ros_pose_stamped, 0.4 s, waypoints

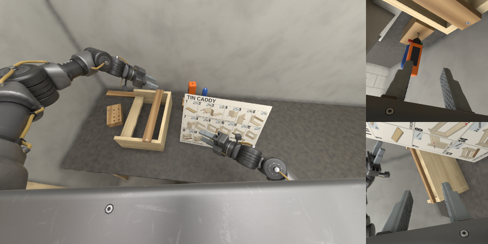R 391 -105 193, 60 72 -34, -22 -26 -94, 44. L 689 134 248, 17 -74 -65, 97 24 -1, 42. Base. Camera 119 -2 764, 53 -2 -85, -3 -100 0
right_pose: {position: {x: 0.3909, y: -0.1052, z: 0.1932}, orientation: {x: -0.769, y: 0.282, z: -0.195, w: 0.540}}
right_gripper: {position: 0.0443}
left_pose: {position: {x: 0.6893, y: 0.1341, z: 0.2483}, orientation: {x: 0.561, y: 0.715, z: -0.260, w: 0.325}}
left_gripper: {position: 0.0417}
base: {forward: 0.0000, left: 0.0000, turn_left: 0.000}

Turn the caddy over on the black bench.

right_pose: {position: {x: 0.3907, y: -0.1049, z: 0.1933}, orientation: {x: -0.768, y: 0.281, z: -0.195, w: 0.541}}
left_pose: {position: {x: 0.6884, y: 0.1339, z: 0.2485}, orientation: {x: 0.561, y: 0.715, z: -0.260, w: 0.326}}
base: {forward: 0.0000, left: 0.0000, turn_left: 0.218}
